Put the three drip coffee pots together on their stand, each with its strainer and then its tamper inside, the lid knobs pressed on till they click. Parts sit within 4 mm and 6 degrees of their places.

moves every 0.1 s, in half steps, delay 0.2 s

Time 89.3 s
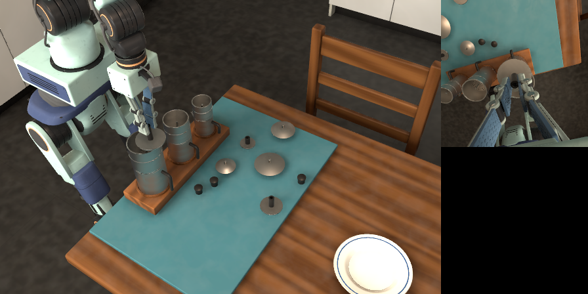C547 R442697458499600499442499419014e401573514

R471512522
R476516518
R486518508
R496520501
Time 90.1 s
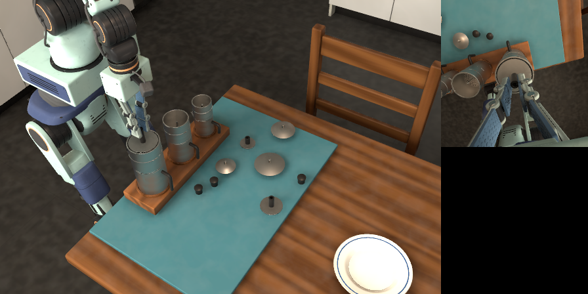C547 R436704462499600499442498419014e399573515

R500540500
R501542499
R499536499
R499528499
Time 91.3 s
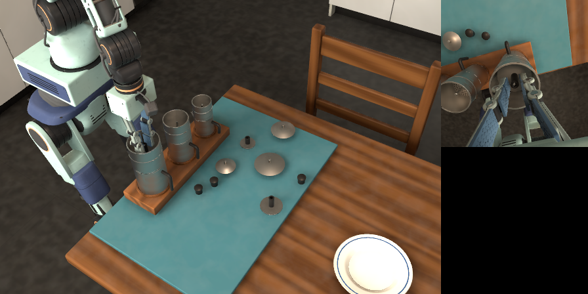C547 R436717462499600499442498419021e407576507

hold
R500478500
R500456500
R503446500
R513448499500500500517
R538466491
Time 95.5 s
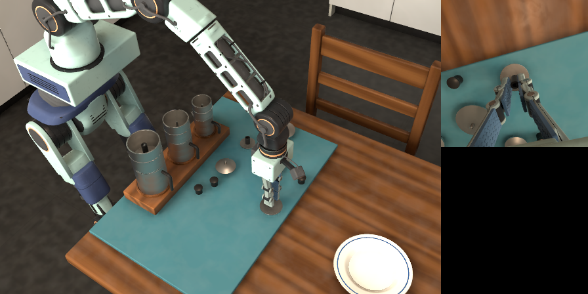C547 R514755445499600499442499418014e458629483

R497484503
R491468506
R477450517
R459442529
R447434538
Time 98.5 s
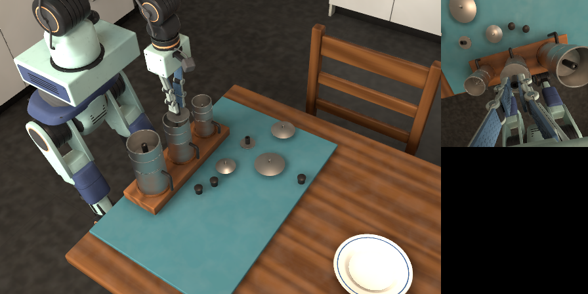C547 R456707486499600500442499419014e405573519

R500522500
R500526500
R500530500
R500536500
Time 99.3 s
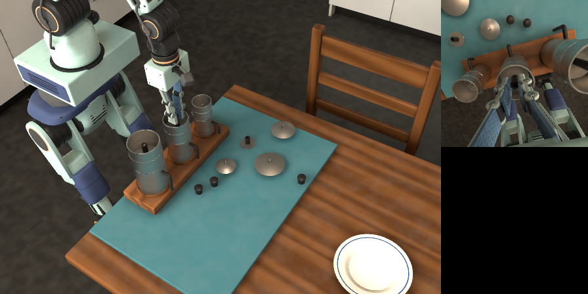C547 R454720487499600500442499419014e414576514

hold
hold
R500500500500500500510
R500500500500500500507
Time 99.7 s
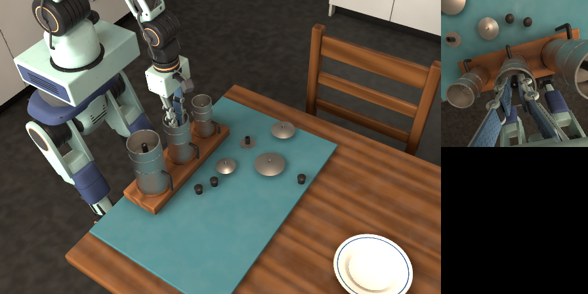C547 R454723487499600500442499419014e416578512

hold
hold
hold
hold
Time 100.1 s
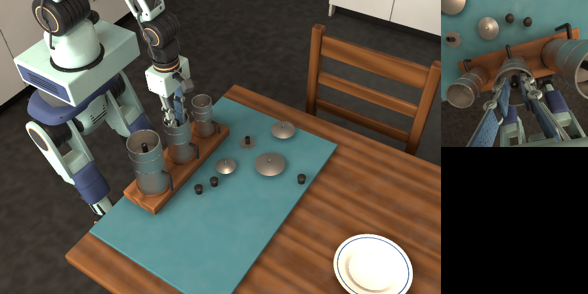C547 R454723487499600500442499419021e416578512

R500480500
R500460500
R503450500
R510452502
R538462508
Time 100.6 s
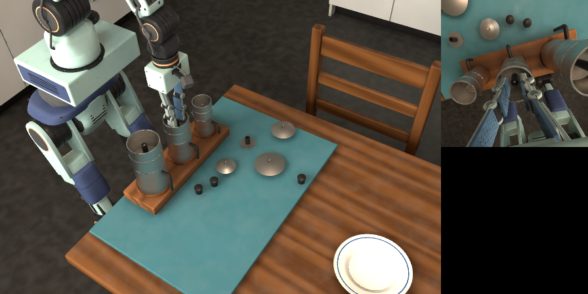C547 R454719487499600500442499419021e413576514

R568480515500500500517
R585508521
R590532524
R582554524
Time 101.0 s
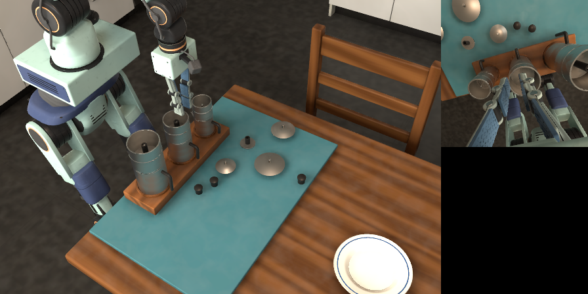C547 R462711489499600500442499419021e411575517

R575566525
R568574523
R563578522
R561582522
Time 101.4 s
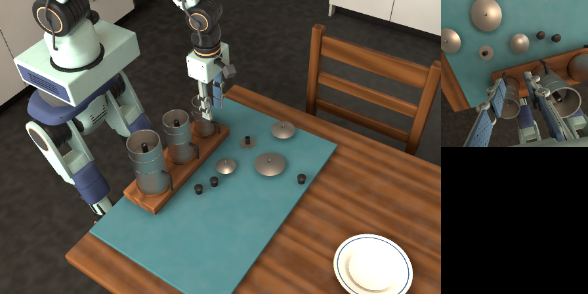C547 R480721494498600500442499419038e429583513

R556580520
R551574518
R542562515
R528544509
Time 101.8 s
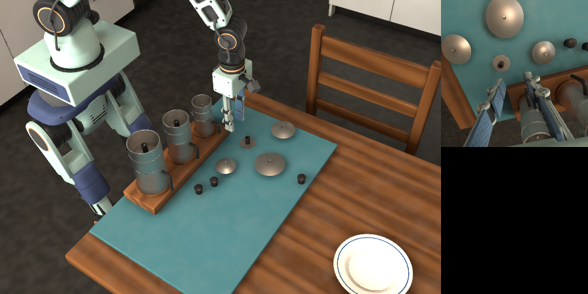C547 R493739499498600499442498418038e447596512

R517528506
R507514501
hold
hold
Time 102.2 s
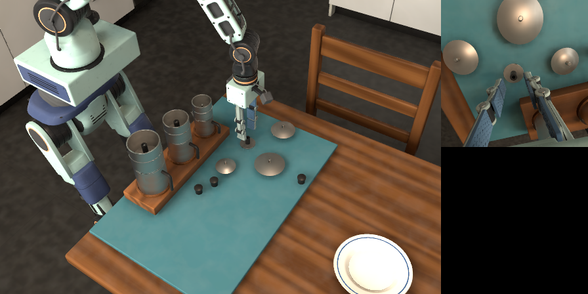C547 R500749501498600499442498418038e455605512

hold
R500516500500500500490
R499530499
R499532499
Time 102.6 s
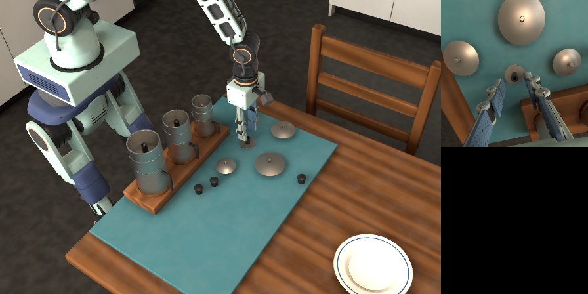C547 R500750501499600499442499418038e456605512

R499524499
R497514500
R500504500
hold
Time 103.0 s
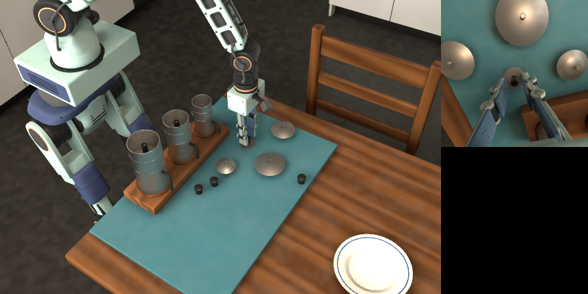C547 R500756501499600499442499418028e459609511

R500500500500500500479
hold
hold
hold
hold
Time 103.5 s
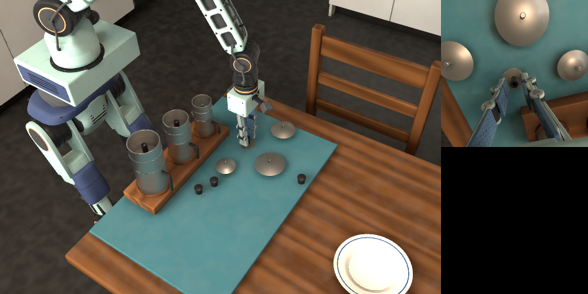C547 R500756501499600499442499418021e459609511

hold
hold
hold
R500480500
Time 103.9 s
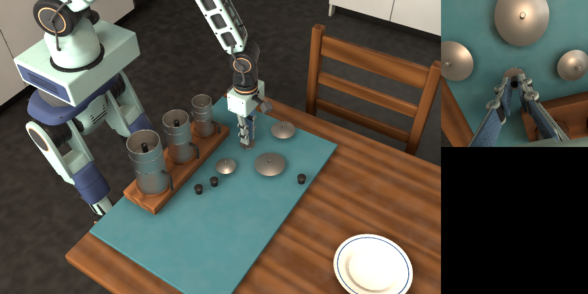C547 R500756501499600499442499418013e459609511

R499458501
R494432500
R490414501
R482404504
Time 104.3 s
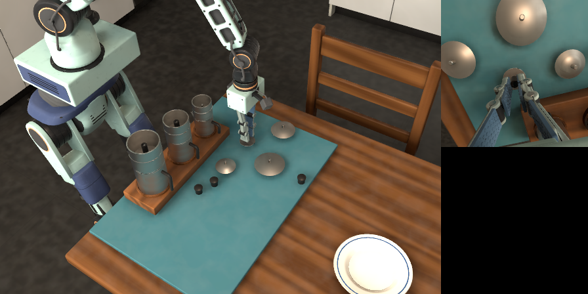C547 R500752501499600499442499418013e457606512

R474404505
R463408508
R452416511
R439428515
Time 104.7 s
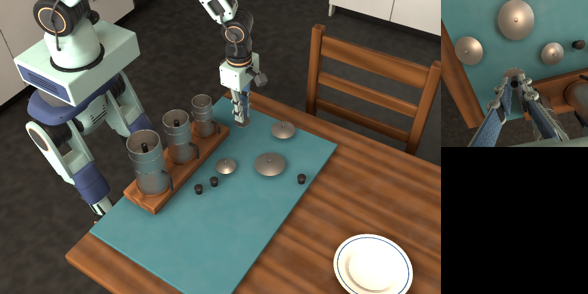C547 R496732502500600499442499419013e444592515

R429440516
R429460516
R436480515
R455498511
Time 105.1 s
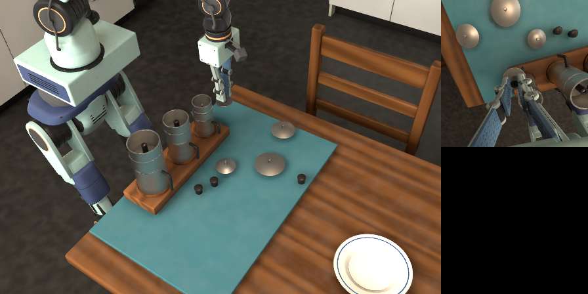C547 R484715505500600499442499419013e426580519

R473508507
R489508503
hold
hold
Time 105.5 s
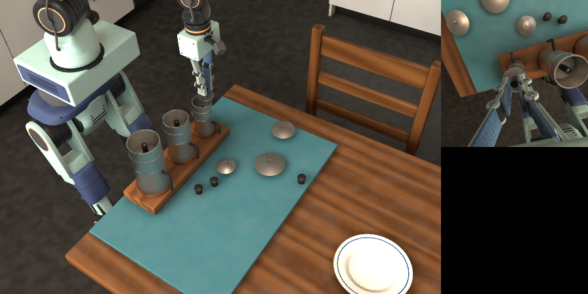C547 R473713507499600500442499419013e418577521

R500500500
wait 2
R489510508
R481518515
R487520513
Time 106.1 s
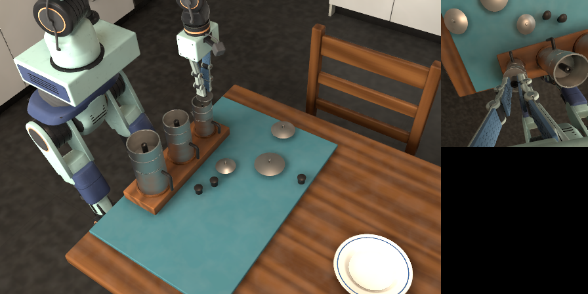C547 R473714508499600500442499419013e418577521

R494522506
R500526500
R501528499
R501530499
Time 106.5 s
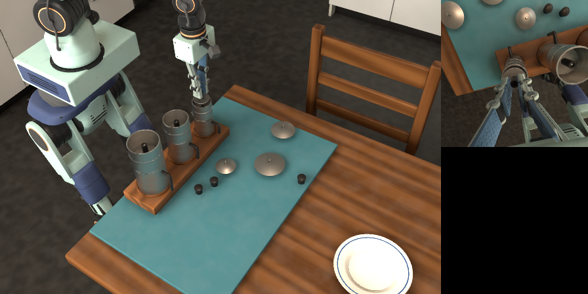C547 R470718510499600499442499419013e419577522

R500532500
R499530499
R499526499
R499516499
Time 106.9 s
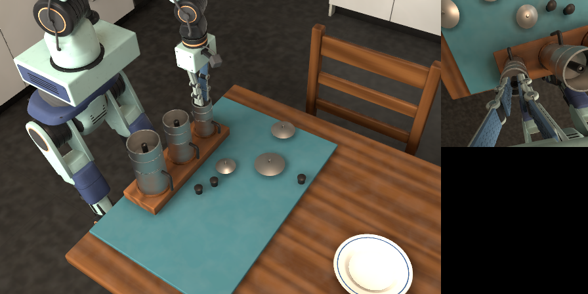C547 R470725510499600500442499419013e425580520

hold
R499500501
hold
hold
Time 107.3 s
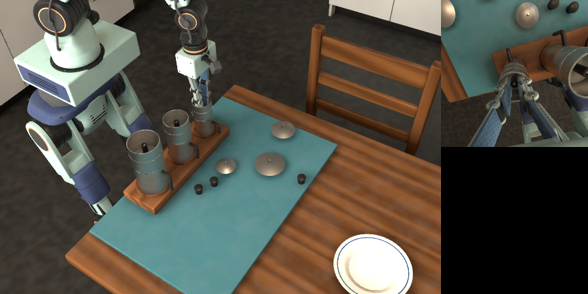C547 R470728509499600500442499419013e428582519

hold
R500500500500500500510
R500500500500500500504
hold
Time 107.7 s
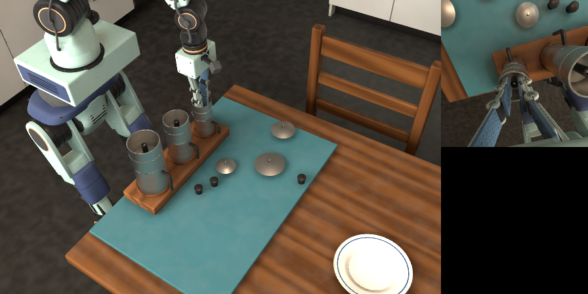C547 R470728510499600499442499419013e428582519

hold
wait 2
R500480500
R501460499
R503452497
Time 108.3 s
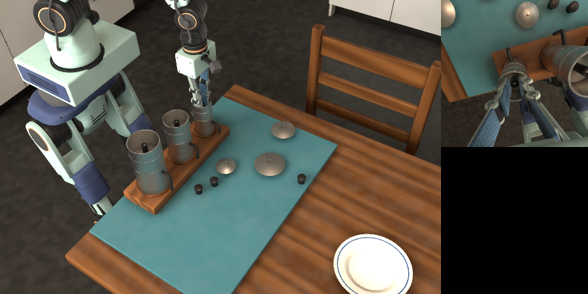C547 R470728510499600499442499419017e428582519

R507456493500500500515
R529474481
R550496465
R568518453
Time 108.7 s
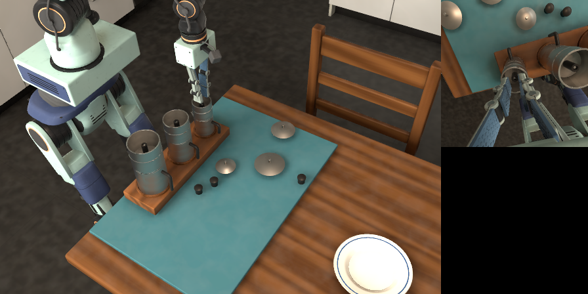C547 R470719509499600499442499419017e420578521

R577532447
R577542447
R576546449
R573550451
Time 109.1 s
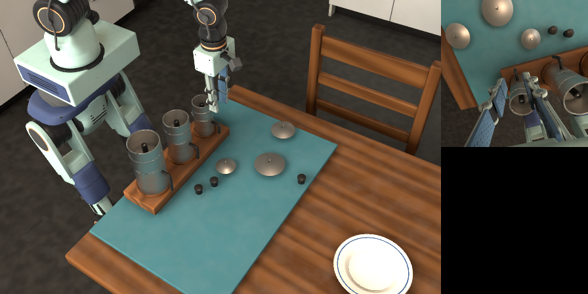C547 R484722500499600500442499419032e431584516

R571552453
R571556453
R567560454
R556556462
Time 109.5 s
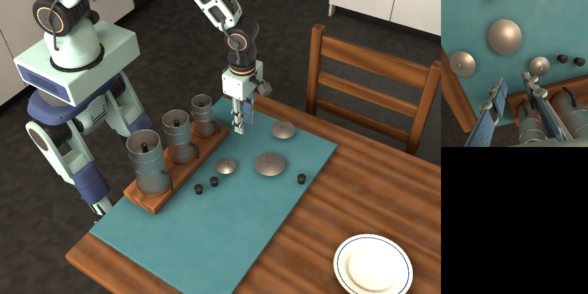C547 R500733489498600500442499419032e446596508

R544550471
R527540482
R514528492
R506514497
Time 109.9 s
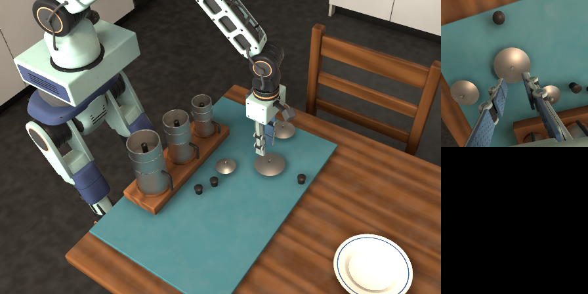C547 R513745480498600500442499418032e457611502

hold
hold
hold
R501518499500500500490
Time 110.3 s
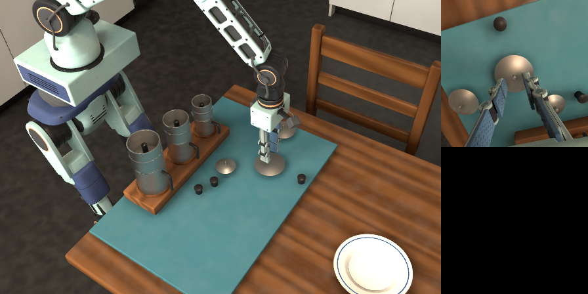C547 R515749479499600499442499418032e459615501

R501534499
R500536500
R500526500
R500514500
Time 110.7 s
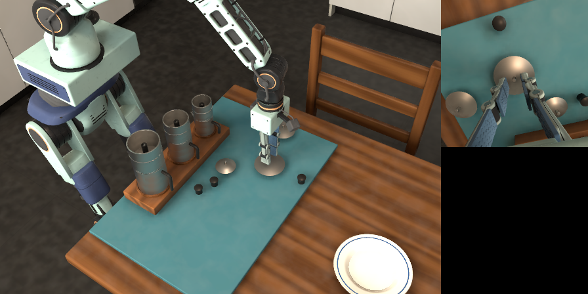C547 R515753479499600499442499418022e460617500

hold
hold
R500502500500500500478
hold
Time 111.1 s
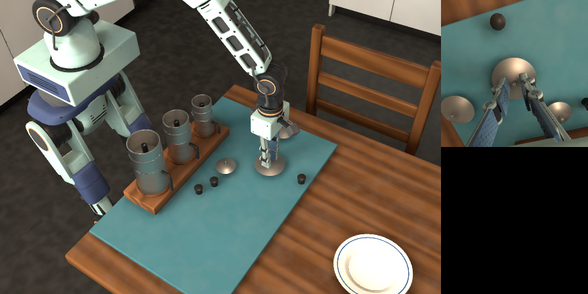C547 R515756479499600499442499418022e462619500

hold
hold
hold
hold
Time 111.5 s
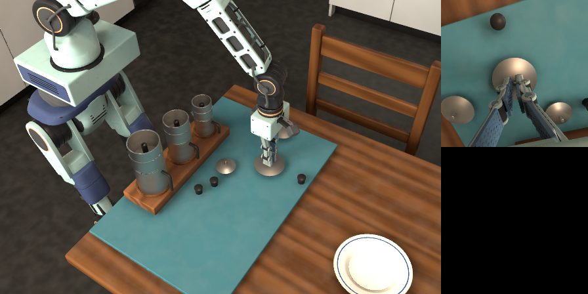C547 R515756479499600499442499418008e462619500

hold
hold
R496478499
R487454493
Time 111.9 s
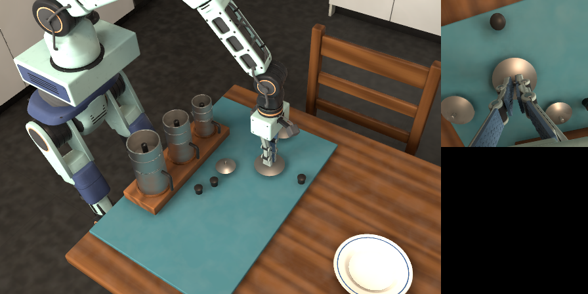C547 R515756479499600499442499418007e462619500

R468432484
R447424477
R435420474
R431420472
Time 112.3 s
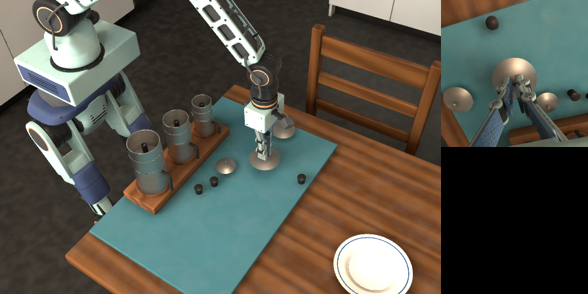C547 R510745477500600499442499418007e457612500

R427422474
R424426477
R422426478
R421428479
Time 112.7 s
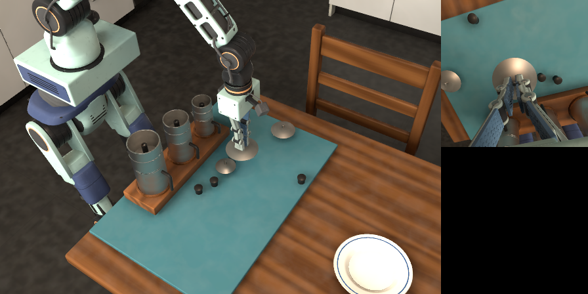C547 R494728471500600499442499418007e442596499

R417432483
R415438485
R408442486
R404448485
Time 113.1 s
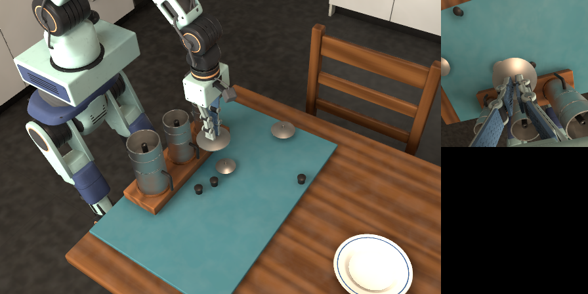C547 R476713467500600500442500419007e425584503

R401458485500500503500
R398468485
R408482486
R421494488
